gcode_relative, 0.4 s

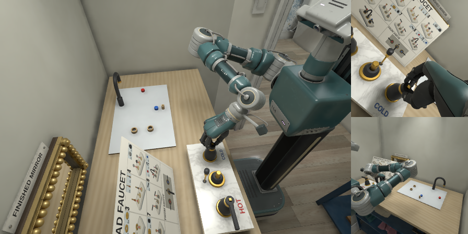R 391 86 136, 4 -4 -100, 98 18 4, 18, tips 15 29 124, 24 63 126, 6 62 125, -10 42 56, -22 42 51. Base. Camera 566 456 717, -7 -67 -74, -99 12 -2

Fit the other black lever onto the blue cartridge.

G91 G1 X0.0 Y0.0 Z0.0 A0.0 B0.0 C0.0 S23.7
M100 (thumb) -0.9 -9.7 1.9
M100 (index) 0.8 8.0 1.0
M100 (middle) 0.3 7.2 1.4
